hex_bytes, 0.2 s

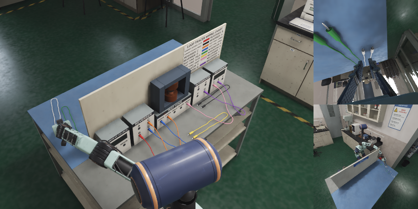R -576 1212 1057, -39 60 70, -87 -1 -49, 22. Base. Camera 2096, 0 70 71, 100 0 0

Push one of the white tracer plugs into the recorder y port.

82D7FF86F800800800D6B800800800
